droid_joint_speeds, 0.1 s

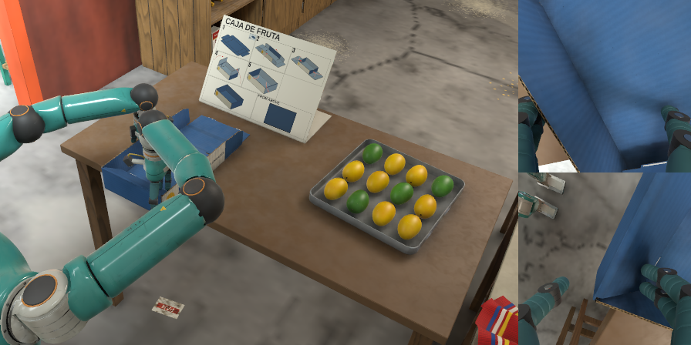R joints 133 55 -88 91 107 -86 36, 547 -87 860, 0 1 -100, 88 47 0, 83, tips 0 -51 146, 12 50 147, -12 49 147. L joints 125 30 -75 45 -99 96 -78, 687 85 832, 10 18 -98, -48 -85 -21, 126, tips 0 76 145, 12 -74 147, -12 -74 147. Torso joints 310. Base. Camera -225 -820 1839, 66 38 -64, 53 -85 5

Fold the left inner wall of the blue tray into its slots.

[0.03, -0.17, -0.03, -0.10, 0.00, 0.04, 0.79, 0.47, 0.000, 0.000, 0.000, 0.000, 0.021, -0.001, 0.000, 0.000, 0.000, 0.00, 0.00, 0.00, -0.01, 0.00, 0.00, -0.01, 0.07, 0.000, 0.000, 0.000, 0.000, 0.000, 0.000, 0.000, 0.000, 0.000, 0.000, 0.000, 0.000, 0.00]
